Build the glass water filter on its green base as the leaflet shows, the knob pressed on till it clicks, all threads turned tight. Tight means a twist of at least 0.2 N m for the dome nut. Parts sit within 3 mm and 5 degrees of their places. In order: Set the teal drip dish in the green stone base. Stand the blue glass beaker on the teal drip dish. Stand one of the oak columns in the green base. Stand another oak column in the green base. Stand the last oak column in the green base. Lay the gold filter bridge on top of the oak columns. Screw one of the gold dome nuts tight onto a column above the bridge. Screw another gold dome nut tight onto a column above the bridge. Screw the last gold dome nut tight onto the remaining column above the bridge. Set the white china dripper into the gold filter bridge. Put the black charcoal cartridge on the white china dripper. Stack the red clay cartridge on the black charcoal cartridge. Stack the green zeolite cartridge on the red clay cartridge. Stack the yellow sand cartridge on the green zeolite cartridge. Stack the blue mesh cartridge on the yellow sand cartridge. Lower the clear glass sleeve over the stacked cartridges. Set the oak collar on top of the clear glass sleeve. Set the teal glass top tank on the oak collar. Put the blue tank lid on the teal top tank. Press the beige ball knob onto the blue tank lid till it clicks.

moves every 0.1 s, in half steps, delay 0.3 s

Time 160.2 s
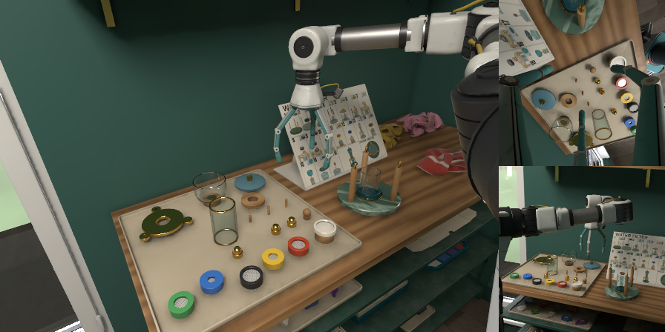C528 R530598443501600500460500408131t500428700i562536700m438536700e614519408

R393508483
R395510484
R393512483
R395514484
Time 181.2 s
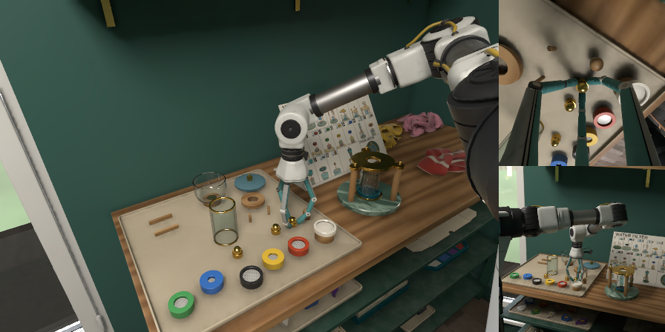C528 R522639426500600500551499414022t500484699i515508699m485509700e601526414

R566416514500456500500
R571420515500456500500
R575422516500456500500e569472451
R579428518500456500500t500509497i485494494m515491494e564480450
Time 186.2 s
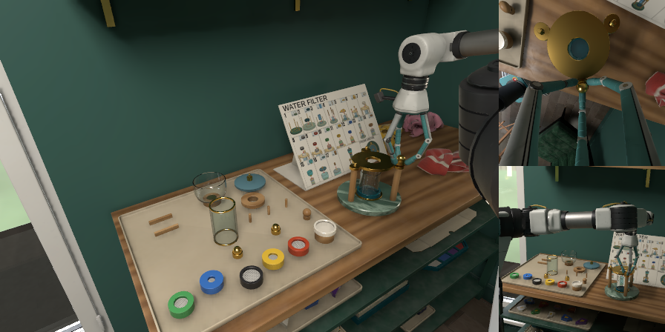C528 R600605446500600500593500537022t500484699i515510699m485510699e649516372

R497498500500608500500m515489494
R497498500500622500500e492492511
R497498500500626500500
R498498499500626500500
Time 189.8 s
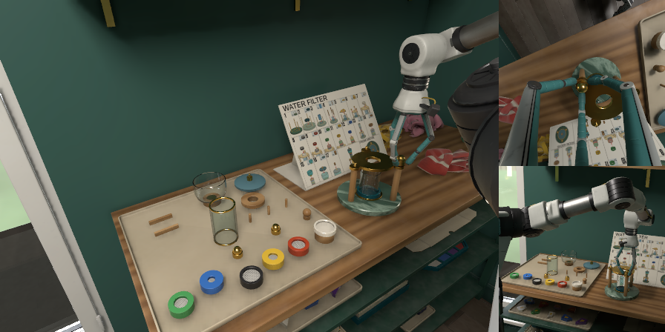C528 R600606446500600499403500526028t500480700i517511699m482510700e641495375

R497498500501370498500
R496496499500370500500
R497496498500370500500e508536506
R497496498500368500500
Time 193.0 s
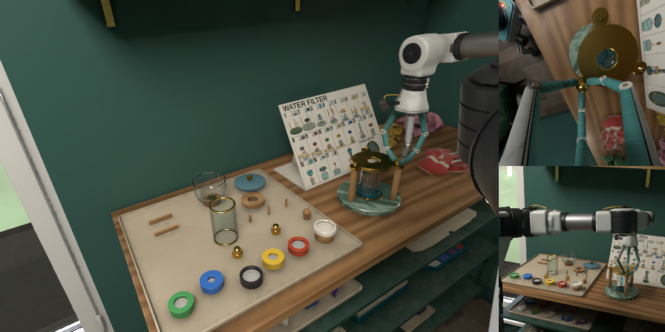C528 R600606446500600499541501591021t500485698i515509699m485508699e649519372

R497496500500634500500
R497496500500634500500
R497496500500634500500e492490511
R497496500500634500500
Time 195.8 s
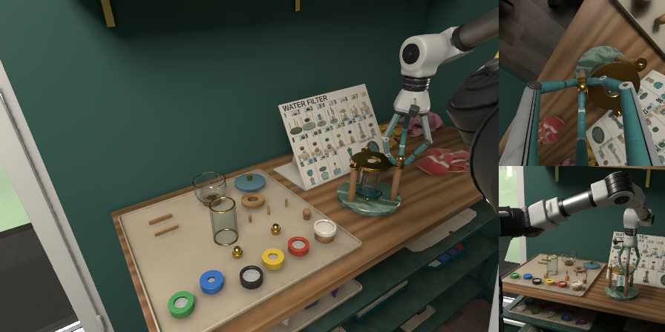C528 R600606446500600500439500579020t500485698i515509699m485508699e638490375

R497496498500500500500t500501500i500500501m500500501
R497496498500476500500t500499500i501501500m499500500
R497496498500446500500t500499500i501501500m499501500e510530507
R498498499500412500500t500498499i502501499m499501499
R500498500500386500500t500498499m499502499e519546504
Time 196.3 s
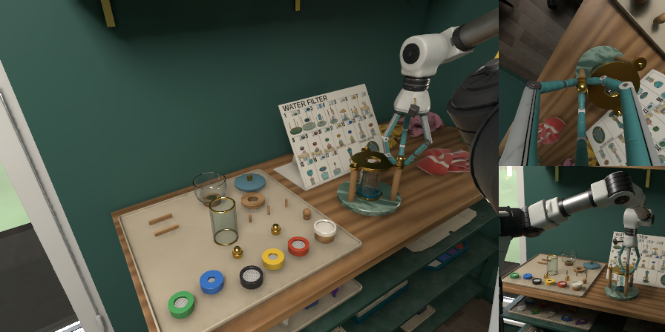C528 R600606446500600500439500579023t500483698i516509699m484509700e638490375

R500498500501372498500t500498500i502501500
R498498499501368498500i502501500m499501500e516546505
R498498499501368498500t500498501m498501500
R497498500500366500500t500498502i502501501m498501501
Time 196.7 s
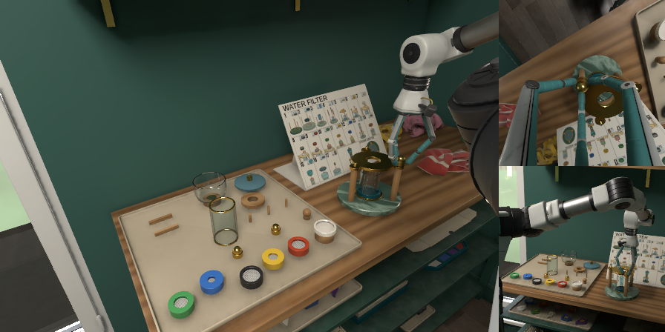C528 R600606446499600500407500536028t500481697i518511699m482510699e641495374

R497498500500366500500t500497502e510540507
R496498499500366500500t500498501
R496498499500366500500e508538506
R497496498500366500500
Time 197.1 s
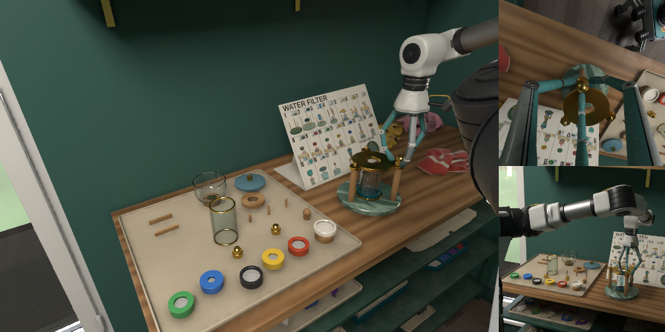C528 R600606446500600500410500457033t500478699i520512699m480511699e644501374

R496496499500366500500e507538508
R497498498500366500500
R496498499502366501500
R497498498500366500500e502528507
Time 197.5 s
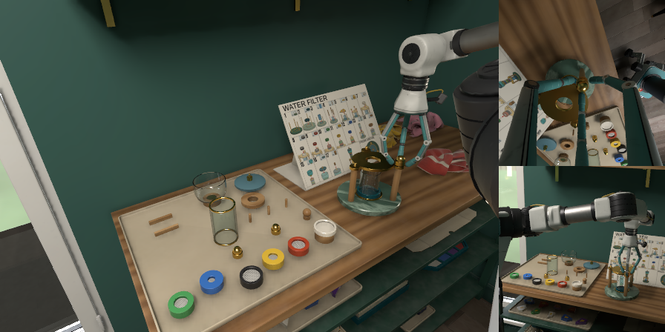C528 R600606446500600499470499405035t500477700i520512700m479512700e646506373

R497496498502368501500
R497498498500368500500
R498498496500366500500e501524506
R497498498500366500500
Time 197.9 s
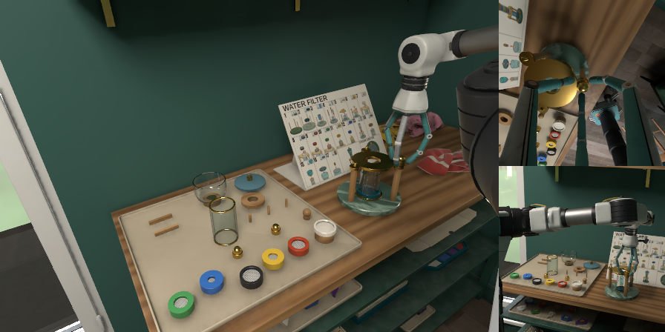C528 R600606447500600499548500412035t500477700i520512700m479512700e647511373

R498498496502366501500e502526504
R498496496502366501500
R498496496500366500500e502524504
R498498496500366500500
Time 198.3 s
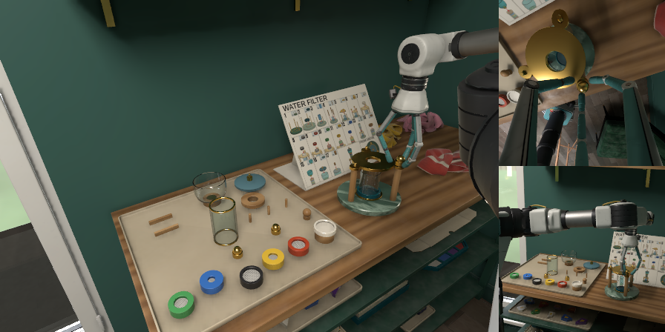C528 R599606446500600499597500475035t500477700i520512700m479512700e648514373

R498498496500366500500
R500498497500366500500e499516504
R498496496500366500500
R497498498500370500500t500503500i497498500m503499500e498524509
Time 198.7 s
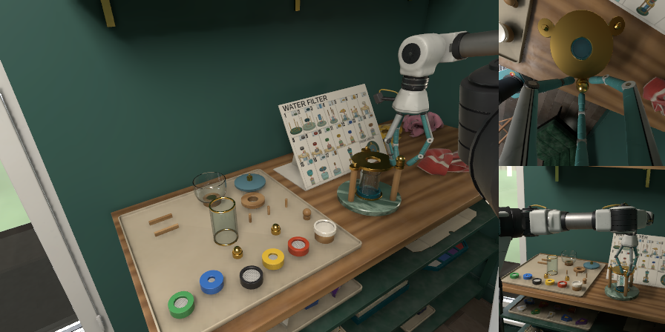C528 R600606446500600500585500553035t500477700i520512700m479512700e649517372

R498498499500384500500t500505500i496497500m505498500
R498498499500406500500t500505500i495497500
R500498497500438500500t500504499i495497499m505497499
R498498496500472500500t500514495i482490493m518490493
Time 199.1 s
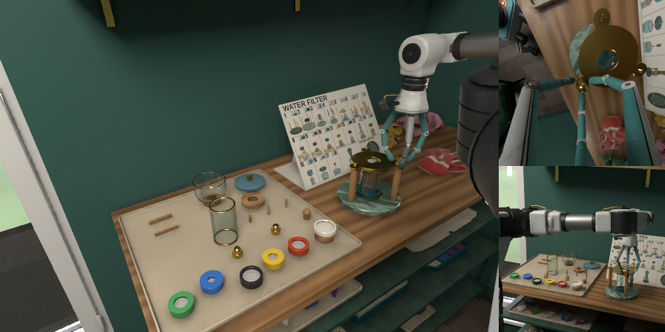C528 R600606446500600500521500598031t500478700i519511700m481511700e650519372

R497498498500518500500t500515495i480488492m520488492
R497496498500556500500t500511497i485490494m516491494e496506509
R497496498500592500500t500512496i482489493m519489493
R497496498500616500500m518489493
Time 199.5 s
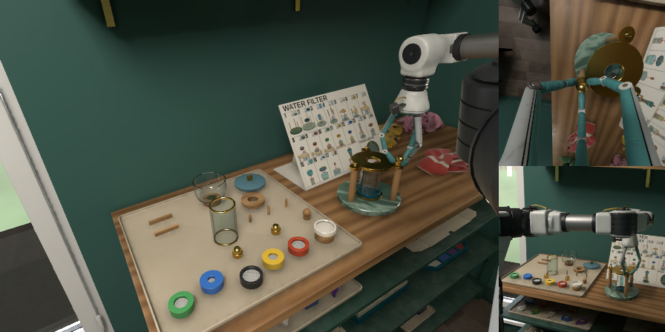C528 R600606446500600500487500599022t500484698i514509699m484509699e650520372

R497496498500628500500i482490493m517489493e493492510
R496496499500632500500t500511496i482491493
R496496499500634500500e492494511
R496496499500634500500
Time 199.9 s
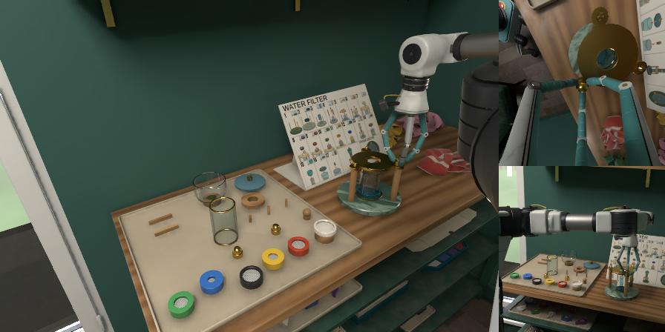C528 R600606446500600500542501591021t500484698i515508699m485509699e650520372

R496496499500634500500t500513496i480490492m518488493e492492511
R496496499500634500500t500514495i479489491m520487491
R497496500498634499500i478488491e492490511
R497496500498634499500
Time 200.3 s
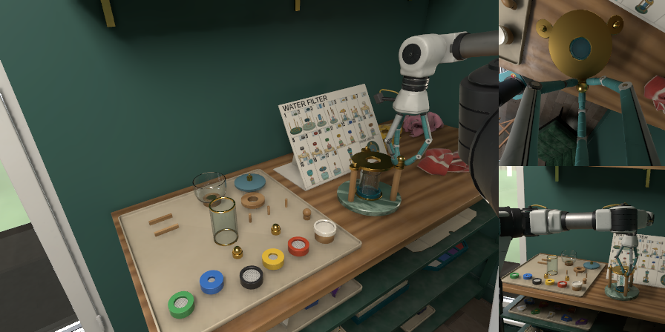C528 R600606446499600500595501533021t500484698i515509699m485509699e649517372

R498496499500634500500e492492511
R498496499501634498500i477488491m521486491
R498496499501632498500e493490510
R498496499500632500500
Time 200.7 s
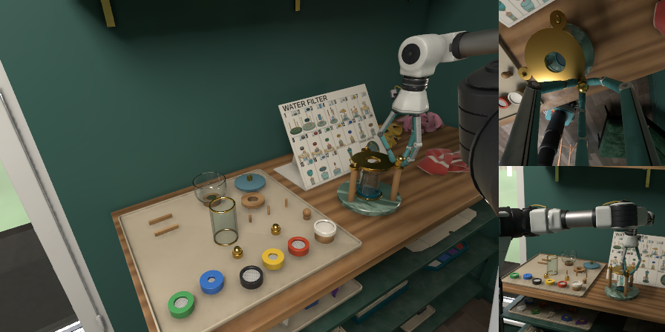C528 R600606446500600499589500454021t500485698i515509699m485509699e648514373

R498496499500634500500
R498496499500634500500e489484512
R498496499500634500500
R498496499500634500500e489488512
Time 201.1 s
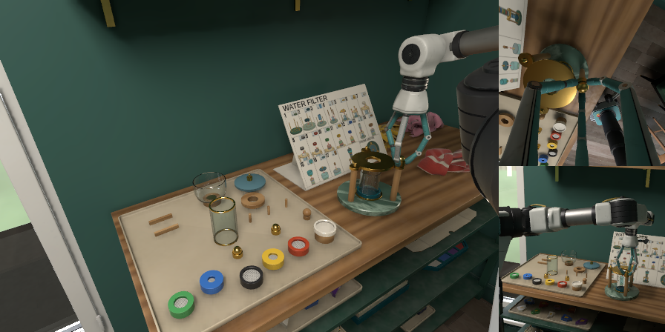C528 R600606447500600500528500404021t500485698i514509699m485509699e648511373

R498496499500634500500
R497496498498634499500
R498496496498634499500e483476512
R498496496500634500500
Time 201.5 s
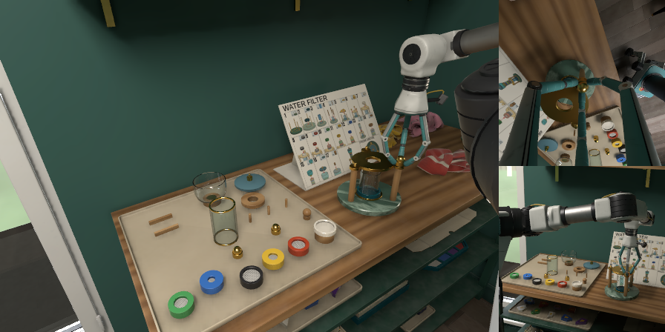C528 R600606446500600500449500414021t500485698i514509699m485509699e646507373

R498496496501634498500e484478511
R498496496501634498500
R497498498500632500500t500515495i477488490m522487490
R498496496500630500500e479474515
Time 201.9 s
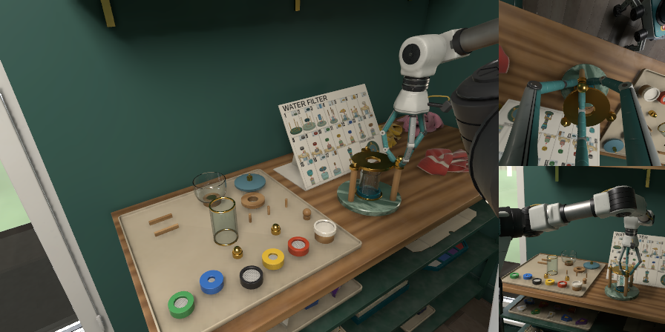C528 R600606446500600500403500478021t500484698i514509699m485509699e644502374

R498496496500616500500
R497496498500594500500t500516495i476488490m523487490
R497496498500560500500
hold
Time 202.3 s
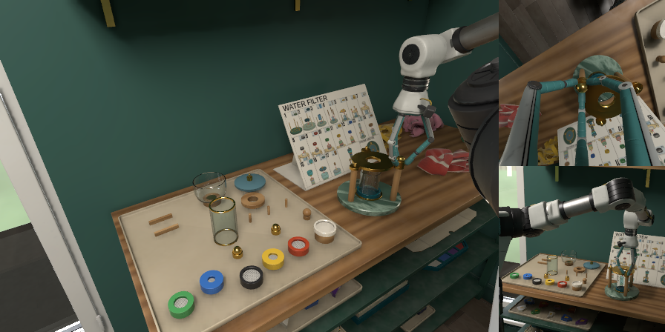C528 R600606446500600500416500554021t500484698i514509699m485509699e641495374

hold
hold
Rt500515495i477489490m522487491
Rt500511496i482492493m517490493
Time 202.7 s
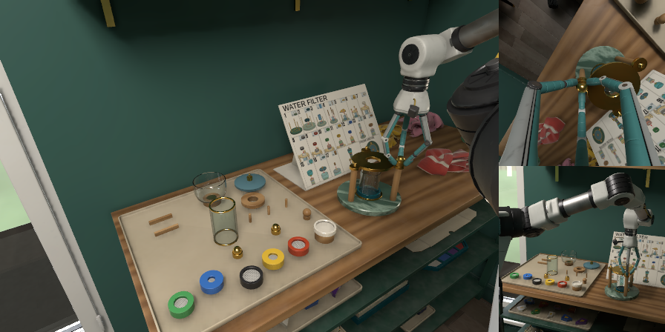C528 R600606446500600500439500579021t500484698i514509699m485509699e639491375

R498496496500502500500t500504499i494497498m506497498
R498496496500500500500t500499500i501500500m500501500
R500496497500478500500t500499500i501501500m499501500e504520508
R498496499500446500500t500498500i502501500m499501500
R498498499500412500500t500498500i502501500m499501500
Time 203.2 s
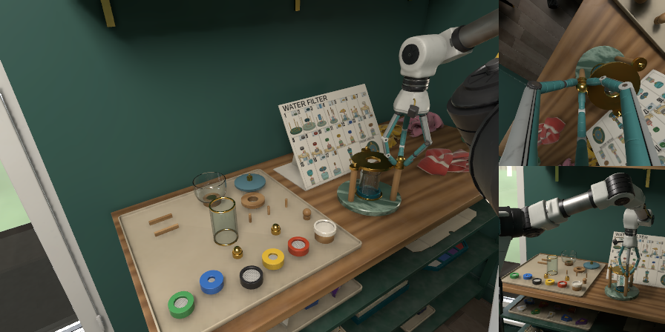C528 R600606446500600500439500579022t500484698i514509699m484509699e639491375

R498498499500388500500t500497500i503501500m498501500e516542505
R498498499500376500500i502501500
R498498499500370500500t500498500i502501500e516548505
R498498499500368500500t500498501i502501500m499501500
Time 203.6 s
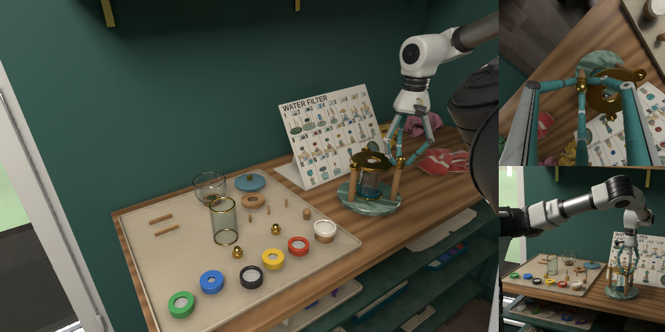C528 R600606446500600500420500561027t500481698i517510699m482510699e640494375

R497498500500368500500t500498501m499501500
R497496500500368500500t500498501e510540507
R497498500500368500500
R497498500502368501500
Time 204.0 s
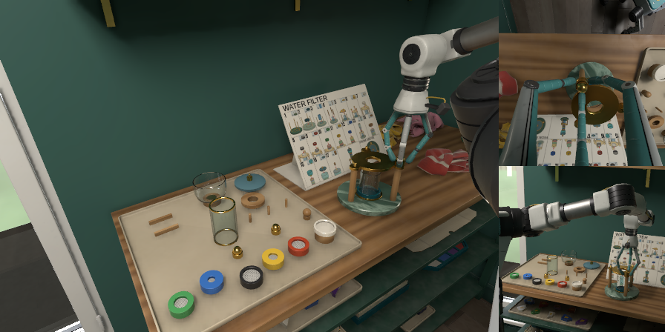C528 R600606446500600499401500488032t500478699i519512699m481511699e644501374

R497498500502368501500e506532505
R497496498503368500500
R497496498501370498500e505534506
R497498498500370500500
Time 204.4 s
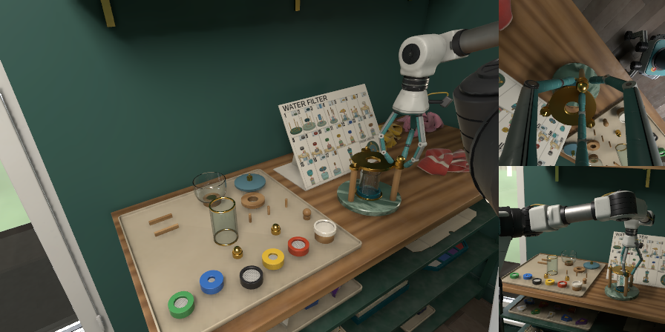C528 R600606447500600499440499420034t500477699i520512699m480512699e646506374

R494498498500368500500
R497498498500368500500e502528507
R497498498500368500500
R497498498500368500500
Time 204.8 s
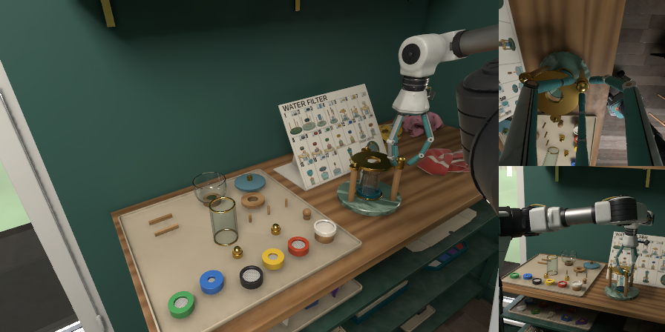C528 R600606447500600500515500401034t500477699i520512699m480512699e647510373

R497498498500368500500e501524506
R496498495500368500500
R496496495502368501500
R498498496500368500500e500518503
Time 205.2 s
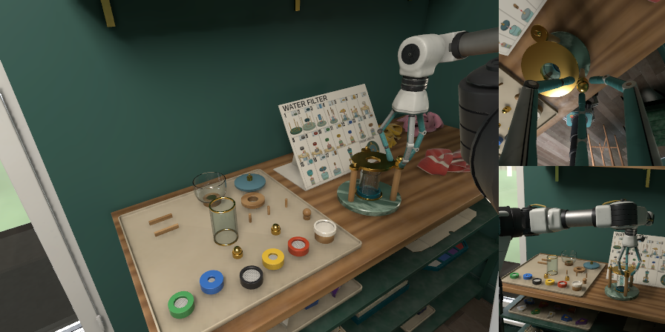C528 R600606447500600500582500442034t500477699i520512699m480512699e648514373

R498498496500368500500
R498498496500368500500e500526507
R500498497500368500500
R500498497500370500500
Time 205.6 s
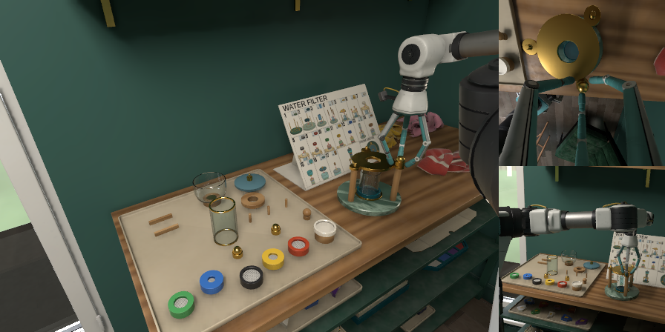C528 R599606446500600500598500519034t500477699i520512699m480512699e649516372

R500498497500372500500e498516506
R498498499500386500500
R498498499500406500500
R500498497500442500500
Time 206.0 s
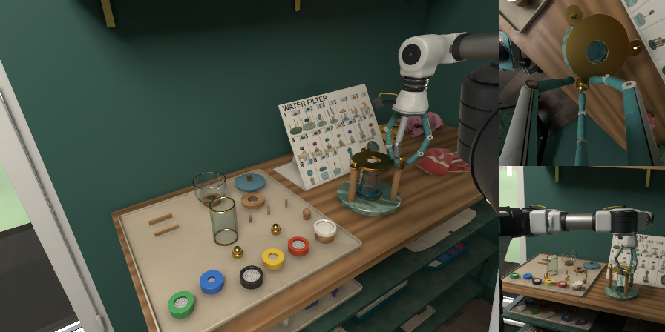C528 R600606446500600500555500583034t500477699i520512699m480512699e650519372

R497496498500472500500
hold
hold
R498498499
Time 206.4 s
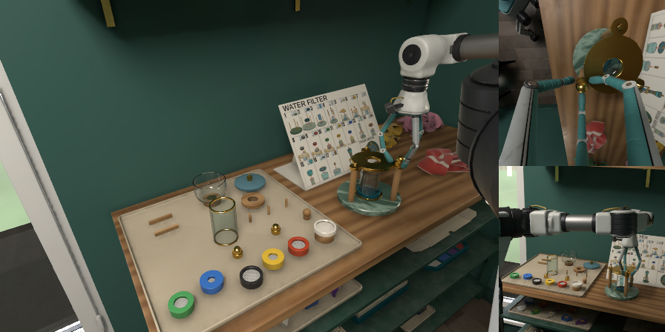C528 R600606446500600500499500600034t500477699i520512699m480512699e650520372

Rt500503500i498499500m502499500
R498498499500502500500t500505500i496497500m504498500
Rt500505500
R497498498500504500500t500505500i496498500m504498500
R497498498500504500500t500504500i496498500m504497500
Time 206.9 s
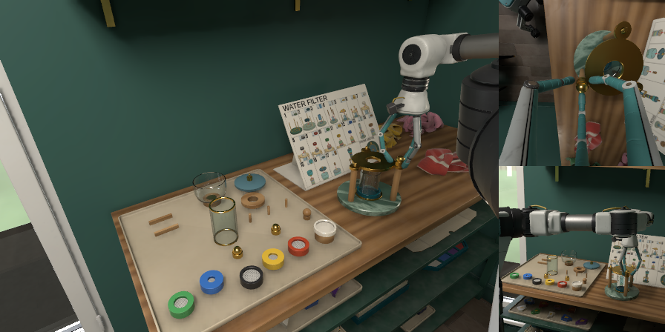C528 R600606446500600500495500600034t500477699i520512699m480512699e650520372

R497498498500506500500t500501500i499499500m501499500
R497498498500510500500t500507497i491494496m510494496e497508508
R497498498500526500500t500514494i482489492m519488492e497508508
R497498498500546500500t500520493i476487490m525485489
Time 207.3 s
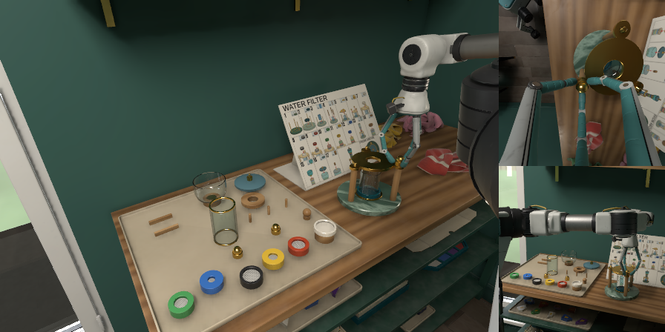C528 R600606446500600500497500600024t500483700i516509700m483510700e650520372

R497498498500576500500t500515495i480490493m520487492e494502511
R497498498500602500500t500513495i482491493m518488492
R496498499500620500500t500513496e493494510
R496498499500626500500
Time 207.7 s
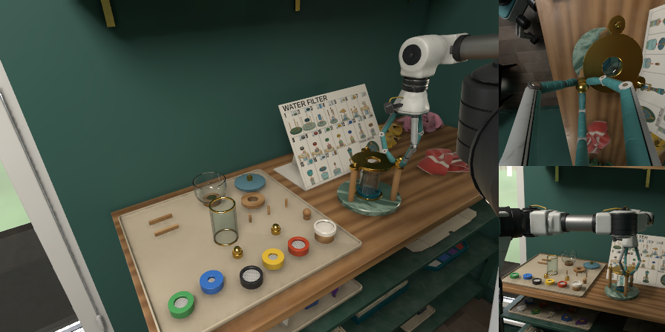C528 R600606446500600500511500599021t500484698i515508699m485510699e650520372

R496496499498628499500e492492511
R496496499498628499500
R496498499500628500500e494498511
R498498499501626498500
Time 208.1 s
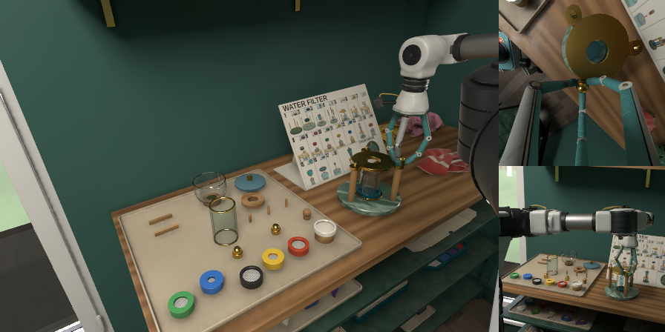C528 R600606446500600500570500571021t500484698i515508699m485510699e649519372

R498498499501626498500
R498498499500628500500t500515495i478489491m521485491e492492511
R497498500500628500500t500513496i481491493m517487493
R498496499500628500500e492494511
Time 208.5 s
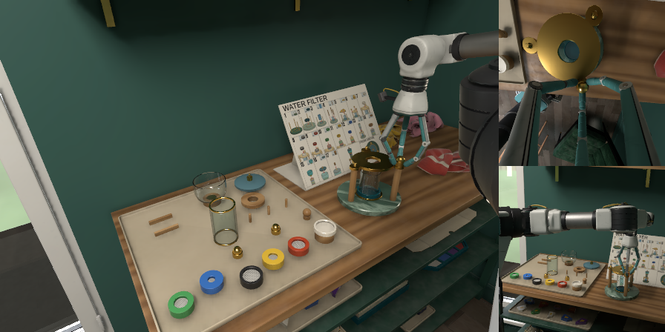C528 R600606446500600500600500502021t500485698i515508699m485510699e649517372

R498496499500628500500
R498498499500628500500i481491493
R498498499500626500500t500514495i479490492m519487492e490486510
R498498499500622500500t500513496i481491493m518487493
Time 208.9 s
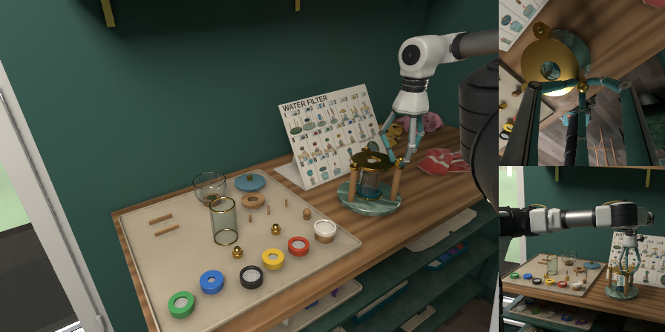C528 R600606446500600500573500431021t500484699i515508699m485509699e648514373

R498498499500598500500
R497496498500574500500t500514495i479491492m519486492e493496510
R497498498500558500500t500513496i480492493m518487493
R497498498500554500500t500515495i478491491m520485491
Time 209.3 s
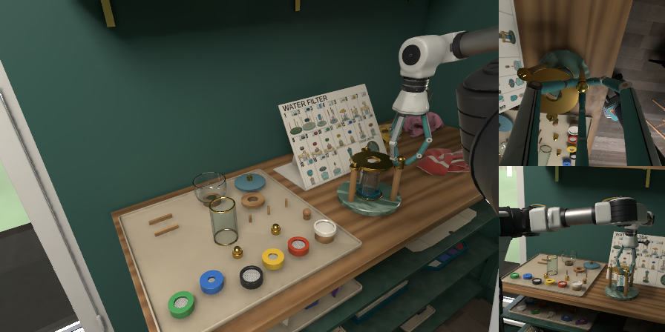C528 R600607447500600500505500400021t500485698i515508699m485510699e647510373

R497498498500554500500t500517494i474489490m522483490
R498498499498554499500t500520493i471488488m524481488e492496511
R498498499498544499500i471489488
R497498498500532500500i471491488m523478488
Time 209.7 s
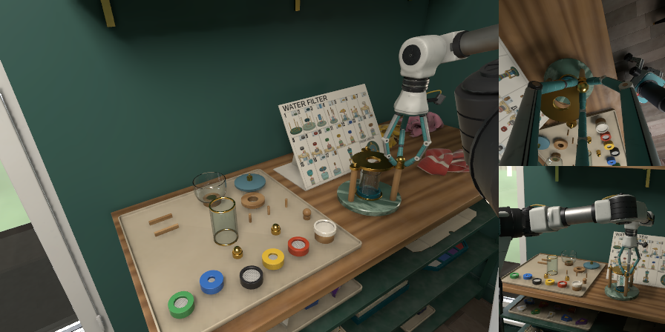C528 R600606447500600500464500407021t500484699i515508699m486510699e647508373

R497496498500522500500t500519493i470493488
R497496498500518500500i469495488m521475488
R497498498500518500500
R497498498500518500500i469496489m520474488
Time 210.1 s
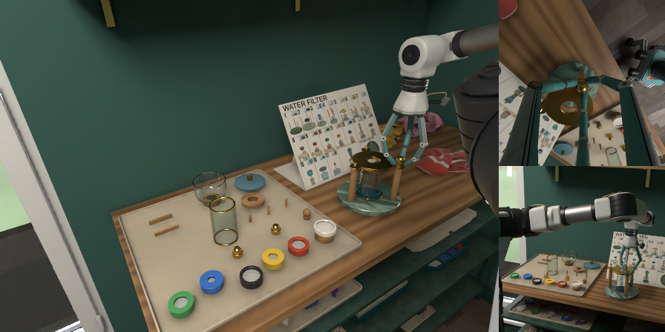C528 R600607446500600499440500420021t500485698i516505698m488513699e646506374

R497496498500520500500
R497496498500520500500i468497488e496504509
R497496498500520500500m525481488
R497496498500520500500
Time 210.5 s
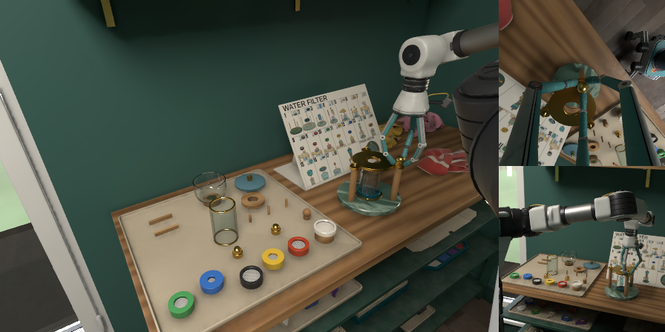C528 R600607446500600500432500427020t500485698i516505698m485509699e646506373

R497496498500520500500
R497496498501520498500i468497488m526482488
R497496498501518498500
R497498498500494500500i467498488m525482488
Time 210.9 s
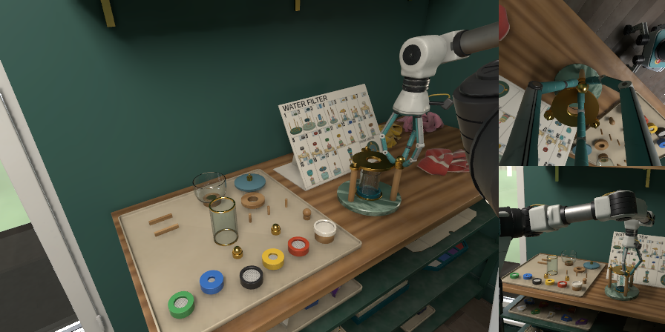C528 R600607446500600499424499435020t500485698i516506698m484507699e645505373

hold
Rt500517494i466499488m525481488
hold
hold
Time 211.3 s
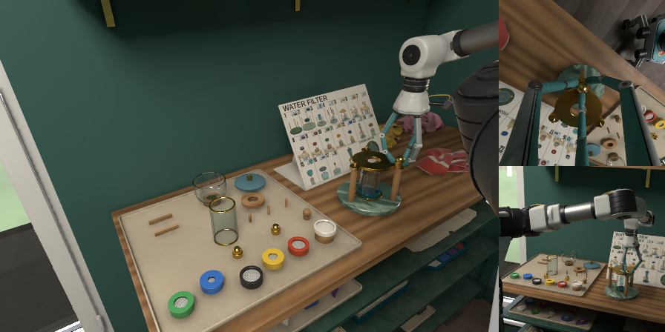C528 R601607446500600500419500441020t500486698i516506698m484509699e645504373

R497496498500514500500
R497496498500528500500
R497498498500538500500
R495498496500538500500t500516495i466499488e494502511
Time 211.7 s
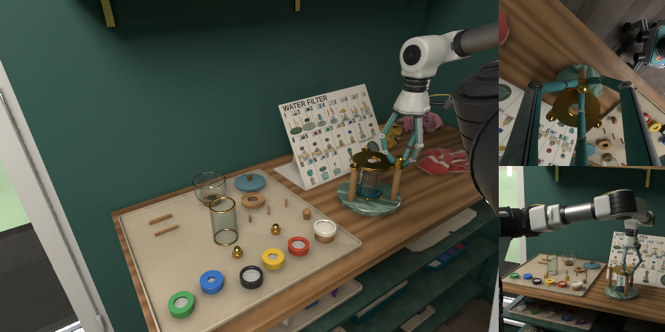C528 R601607446500600500422499438020t500486698i515507698m484508699e645504373

R497496498500498500500
hold
hold
Rt500515495m527482487
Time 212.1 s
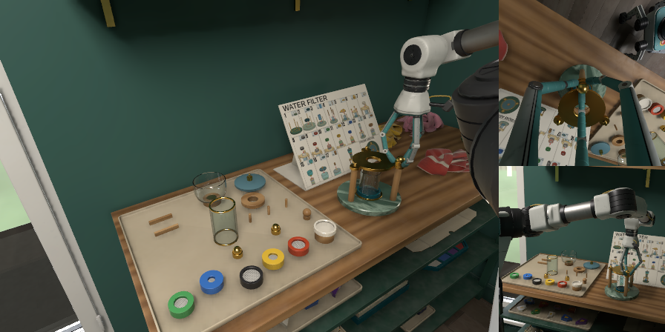C528 R601607446499600500411499454020t500486698i515506698m484509699e645503373

hold
Rm528483487
R496498499500508500500
R496498499500518500500
R497498498500528500500t500514495m529484487
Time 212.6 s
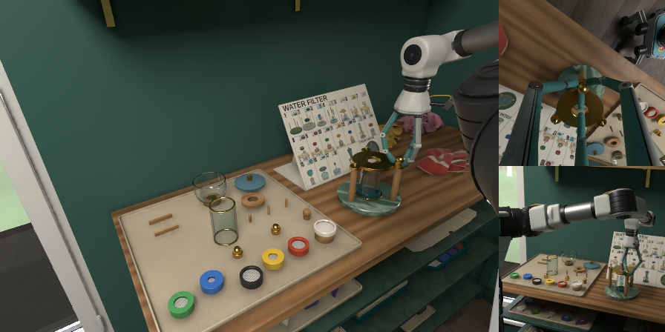C528 R601606446499600499415499447020t500486698i514508699m483508699e645504373

R497498498501530498500
R497498498500498500500
R497498498500488500500
Rm527480487
